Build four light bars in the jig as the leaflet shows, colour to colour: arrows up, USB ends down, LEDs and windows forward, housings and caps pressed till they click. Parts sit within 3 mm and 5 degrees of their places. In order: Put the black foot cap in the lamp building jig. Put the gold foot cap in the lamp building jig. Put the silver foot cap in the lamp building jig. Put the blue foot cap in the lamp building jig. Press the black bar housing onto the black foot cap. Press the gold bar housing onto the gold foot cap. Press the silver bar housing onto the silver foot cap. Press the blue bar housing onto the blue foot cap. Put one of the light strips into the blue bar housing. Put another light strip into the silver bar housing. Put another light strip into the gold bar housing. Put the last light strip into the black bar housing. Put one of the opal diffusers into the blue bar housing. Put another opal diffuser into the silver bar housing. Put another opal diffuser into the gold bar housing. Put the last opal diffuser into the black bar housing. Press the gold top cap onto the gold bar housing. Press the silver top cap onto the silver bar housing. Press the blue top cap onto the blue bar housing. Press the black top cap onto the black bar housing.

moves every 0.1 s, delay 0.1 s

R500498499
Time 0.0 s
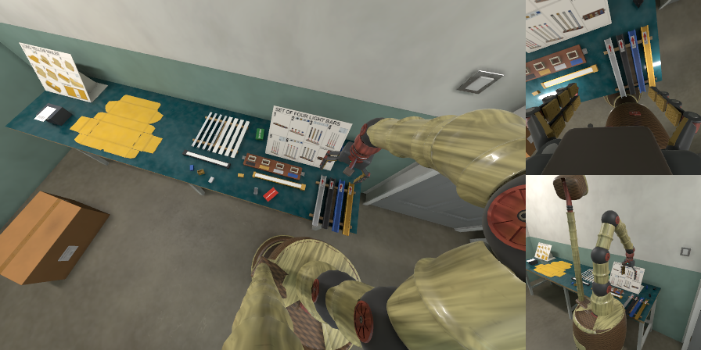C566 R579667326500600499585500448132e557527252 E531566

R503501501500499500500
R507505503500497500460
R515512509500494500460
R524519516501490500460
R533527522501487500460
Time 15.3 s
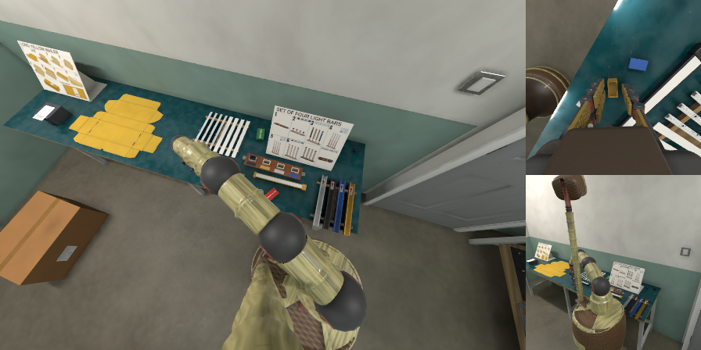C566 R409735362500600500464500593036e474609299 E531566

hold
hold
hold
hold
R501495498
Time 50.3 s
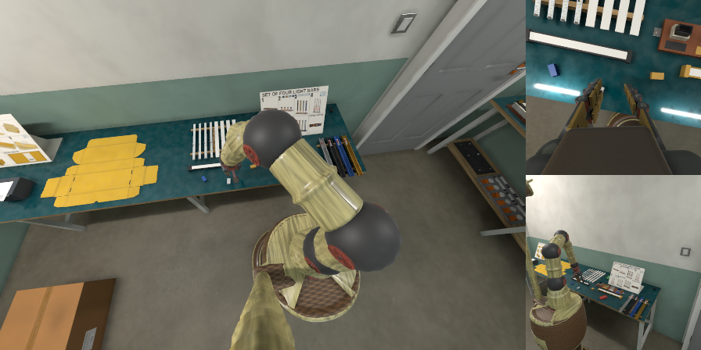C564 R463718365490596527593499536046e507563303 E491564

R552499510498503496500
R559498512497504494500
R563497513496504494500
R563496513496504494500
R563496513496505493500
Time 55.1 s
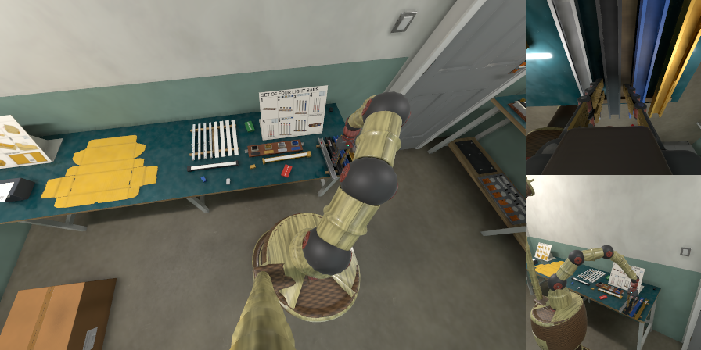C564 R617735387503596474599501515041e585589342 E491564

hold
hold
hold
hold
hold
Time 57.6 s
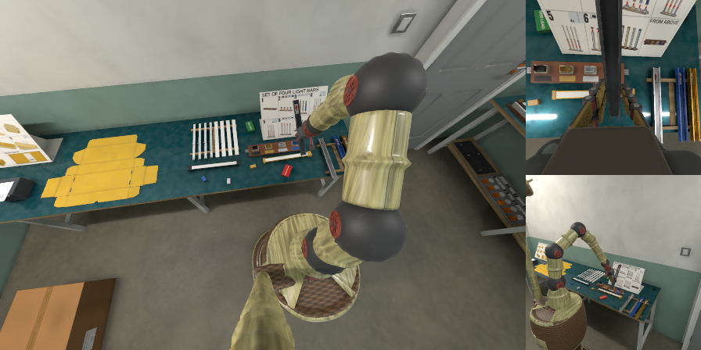C564 R553695403502589545598489518029e550547313 E491564

R481494497506500495500
R480493495507500494500
R467494497512501493500
R450495500519501493500
R439499505524501496500
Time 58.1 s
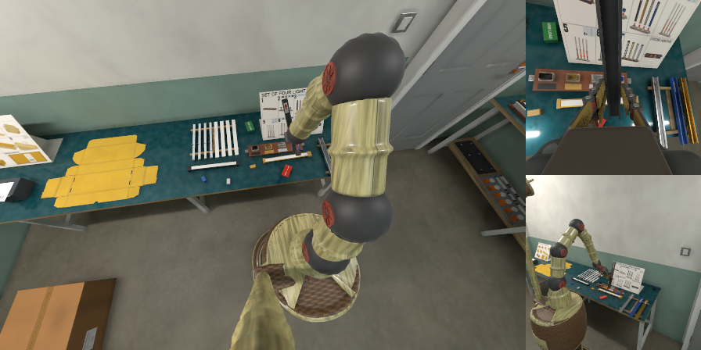C564 R539693402512579559596475514029e539542315 E491564

R436502510526501502500
R437507513525498508500
R440510514524496513500
R445513513521494516500
R450516510519492516500
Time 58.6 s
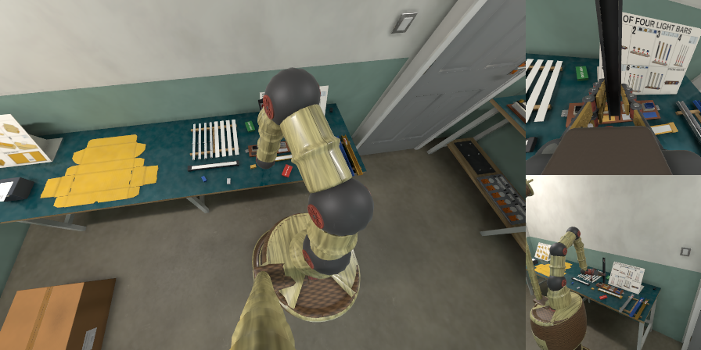C564 R507696408507547588598480503029e516559323 E491564

R459518506515491515500
R470519503511493512500
R482515502506494508500
R492510500503495504500
R499504500501496502500
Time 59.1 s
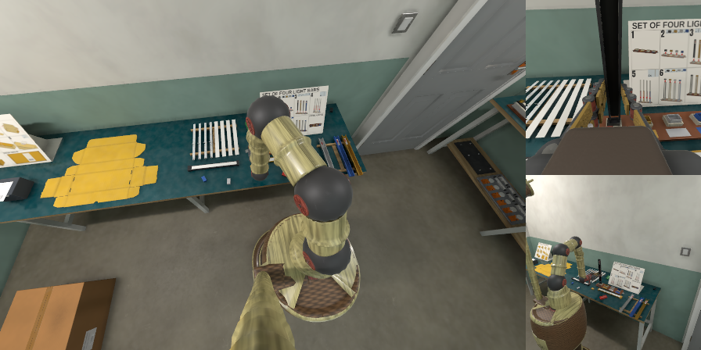C564 R490706411488527596599499513029e506583332 E491564

R501501499
hold
hold
hold
hold
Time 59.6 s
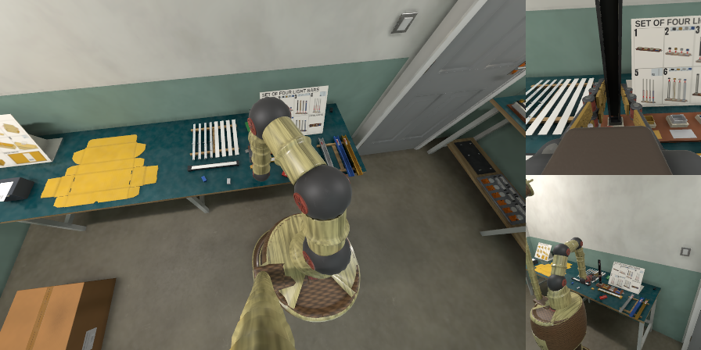C564 R489706411486526595599500515029e506584333 E491564

R502498500
R503498500
R503498500
hold
hold
hold
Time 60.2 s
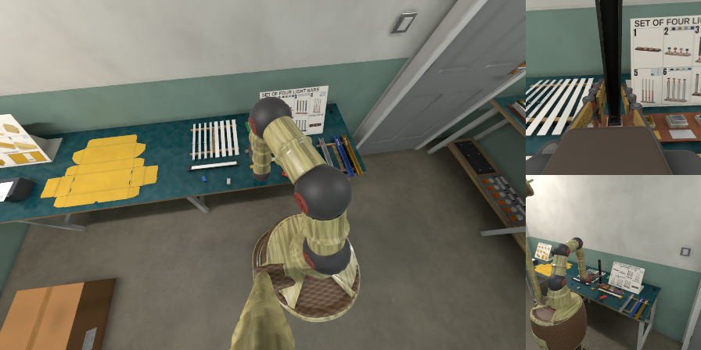C564 R490706411486526595599500515029e507584333 E491564

R501499499
R500501500
R500503500
R501504499
R501503499
R501503499
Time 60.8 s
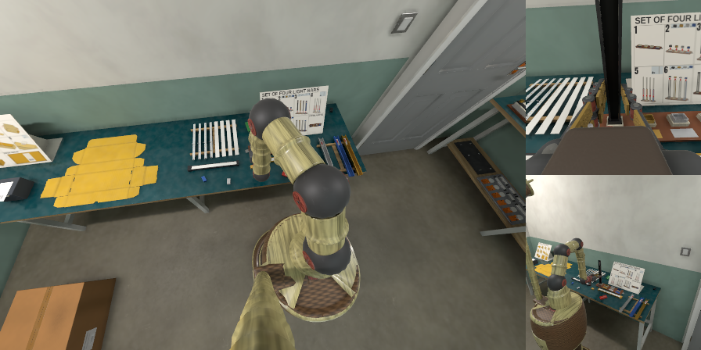C564 R490709411486526595599500515029e506586334 E491564

R501504499
R501504499
R501504499
R501504499
R501503499
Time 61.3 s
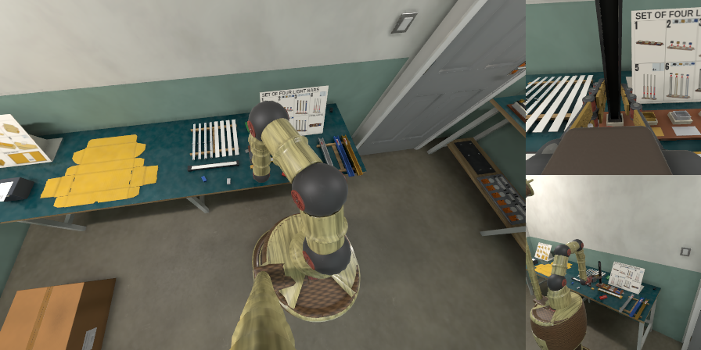C564 R490712412486526595599500515029e505589335 E491564

hold
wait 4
R501499498
hold
hold
R502502498498500500500
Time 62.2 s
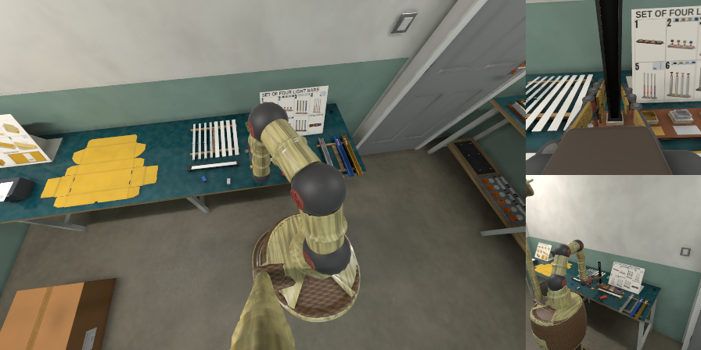C564 R490712411486526596599500515029e505590335 E491564

R502505497497500500500
R502508496496500499500
R502511495495500499500
R502514494
R503516493494500499500
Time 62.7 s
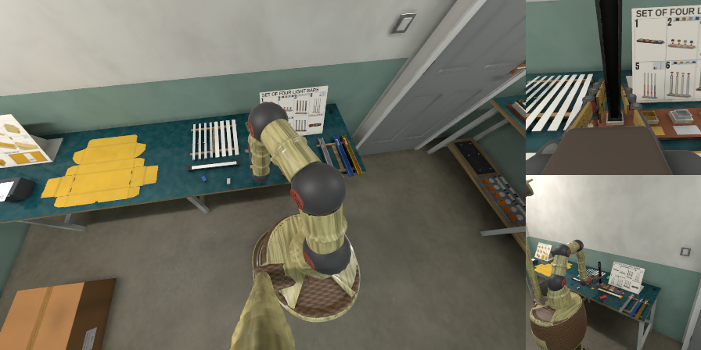C564 R489713413486526595599500515029e505590336 E491564

hold
R503514494494500499500
R503508495496500499500
R502502497499500500500
R502501497
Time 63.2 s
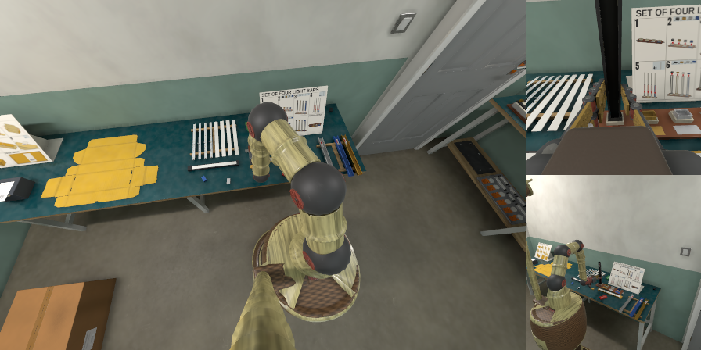C564 R489713413486526595599500515029e504591336 E491564

hold
hold
R501497498500500500500
hold
hold
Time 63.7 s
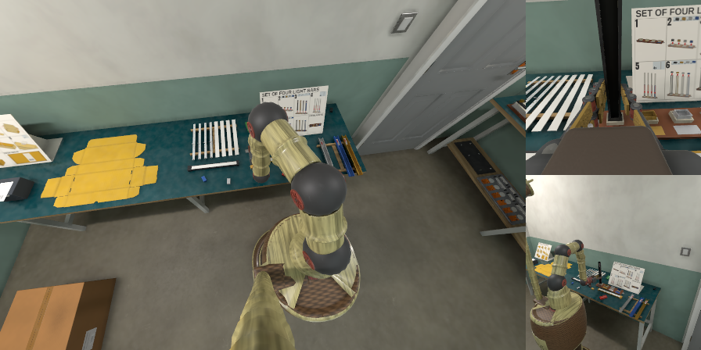C564 R489713412486526595599500515029e505590335 E491564

hold
hold
R501498499
hold
hold
R501498499500500500511
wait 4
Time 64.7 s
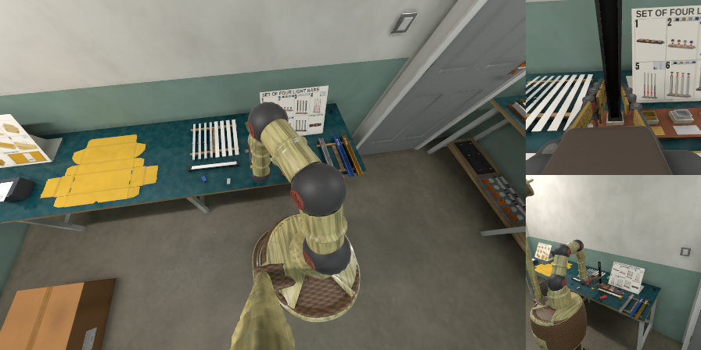C564 R489712412486526595599499515030e505590335 E491564

hold
hold
hold
hold
R502501495
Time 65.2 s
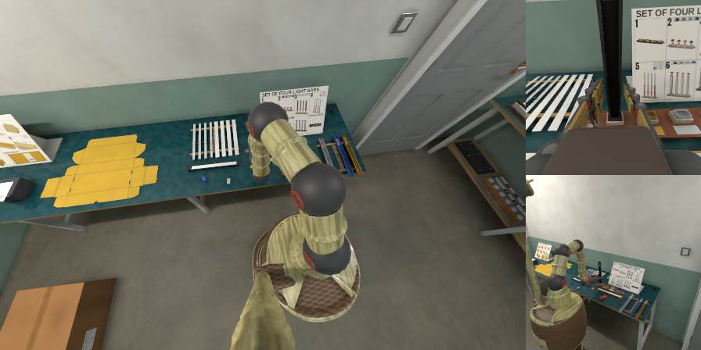C564 R489712412486526595599499515040e505590335 E491564

R503502490499500500500
R504501484
R505499482499500500500
R507499481497500497500
R512499482494499494500
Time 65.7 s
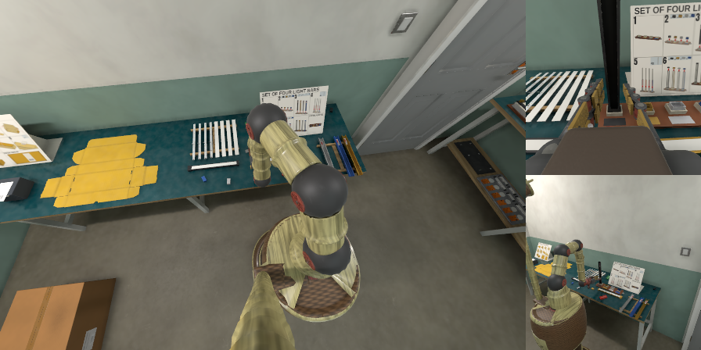C564 R491714405486529595599499515040e504590334 E491564

R520498485490499490500
R530497488486500487500
R541494490483500486500
R551492490480501485500
R558490490479501487500
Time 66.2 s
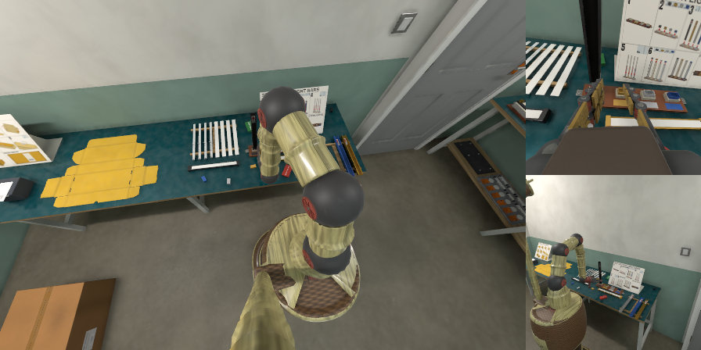C564 R509712397495556583596480519040e517570329 E491564

R561490489478502489500
R563491489478503492500
R563492489479503494500
R564493488479503497500
R561494487479504499500
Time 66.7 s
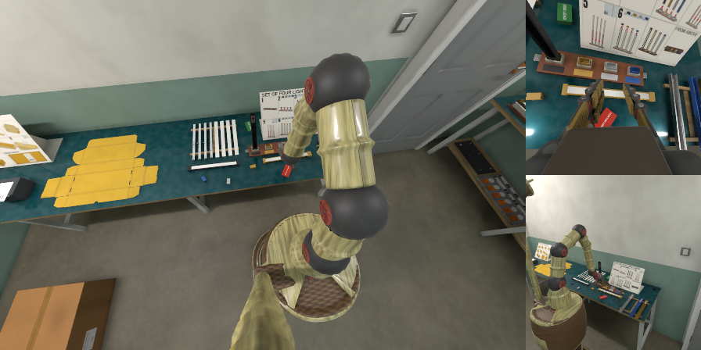C564 R541709391506583555594476525040e540551322 E491564

R548495490483503501500
R533498493488502502500
R526499495490502502500
R524499495491502502500
R526499495491501503500
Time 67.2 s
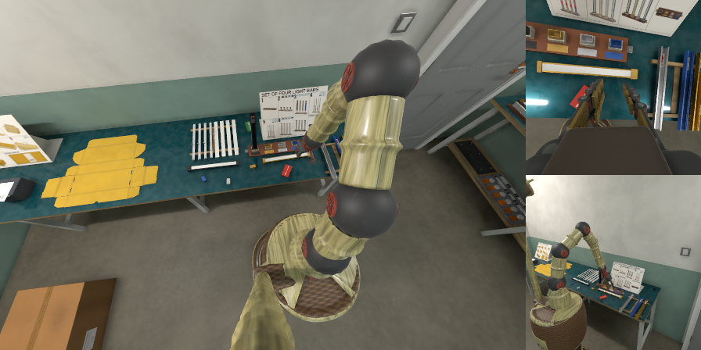C564 R558707387505594535595485527040e550547320 E491564

R538500492486501505500
R553500489480502507500
R563502486477502508500
R564502485477501507500
R563502488480501504500
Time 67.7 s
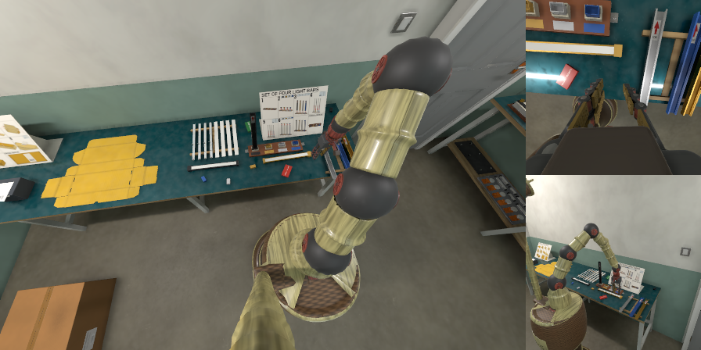C564 R582708382493600503596506526040e566549326 E491564

R562503493483501500500
R560506501487502497500
R559508508491502495500
R560511513494502494500
R560513515496503493500
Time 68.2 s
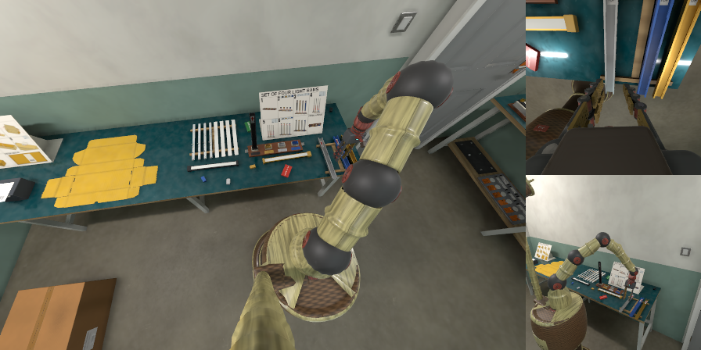C564 R613711383492597479597513521040e585564334 E491564

R557516516497503492500
R553519514498502492500
R544519510498501492500
R533518507499500493500
R519514504500501495500
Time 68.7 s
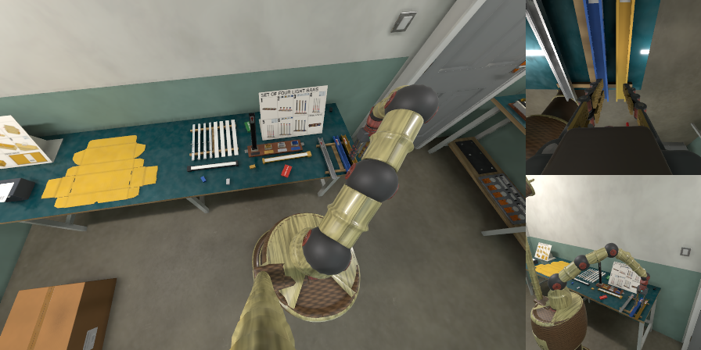C564 R640721390501596473598504517040e597583341 E491564

R509509501500502497500
R503503500
hold
hold
hold
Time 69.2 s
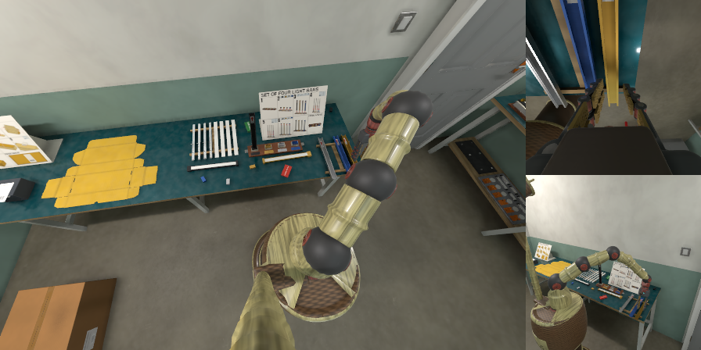C564 R644725390503596473599501515040e599588342 E491564

hold
hold
R498498499
hold
R498498499
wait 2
R499501499501501500500
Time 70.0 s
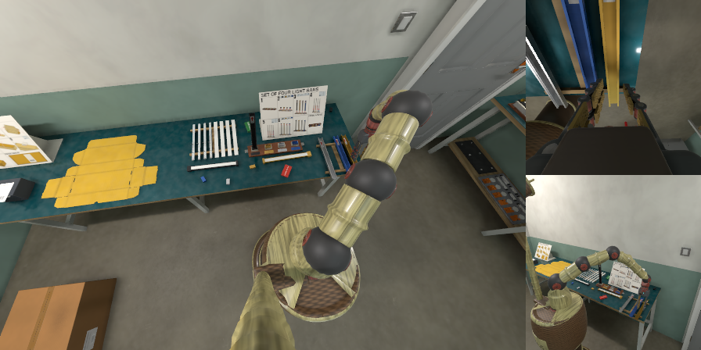C564 R644725391503596473599501515040e599588343 E491564

R499504500
R498509500
R498514500501500500500
R499517500
R500516499501500500479
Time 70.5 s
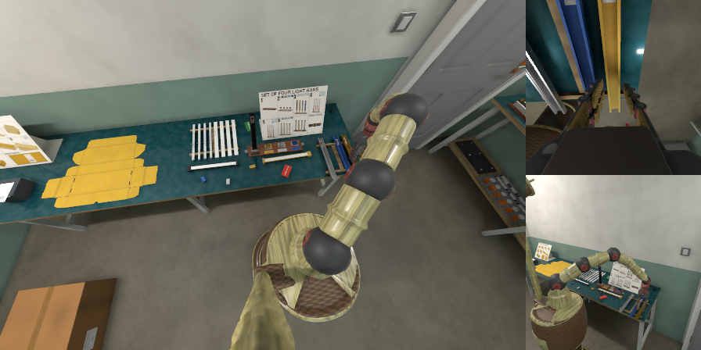C564 R643731391503596474599501514040e600591343 E491564

R499512499
R499506499
R499501499
hold
hold
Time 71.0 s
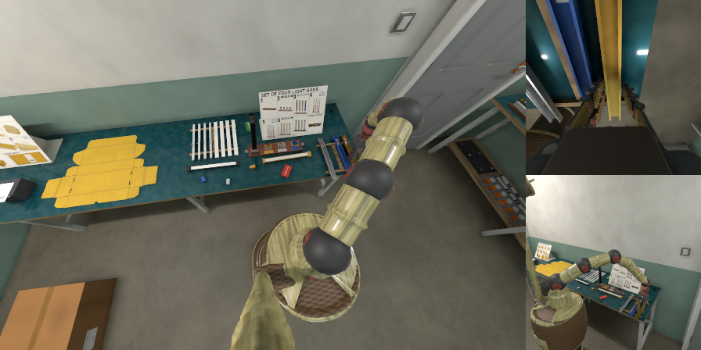C564 R643736391503597474599501514033e601595345 E491564

hold
hold
hold
R499495499
R499490499
